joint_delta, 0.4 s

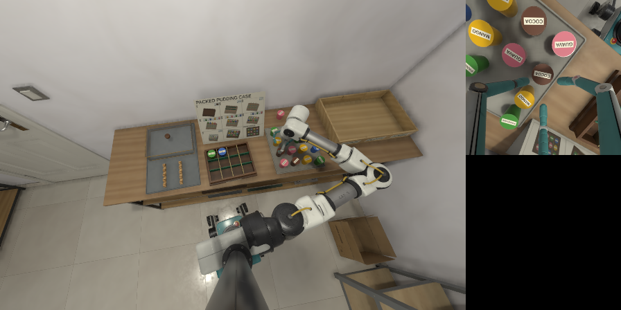R joints 81 89 -71 129 93 -94 -45, 420 -438 104, 0 0 -100, 9 100 0, 59, tips 0 -36 199, 31 18 199, -31 18 199. Torso joints 299. Base. Camera 98 -29 980, 38 -12 -92, -32 -95 0

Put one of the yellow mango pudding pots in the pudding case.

R507598471414498525326501t500500500i500500500m500500500 B500500500
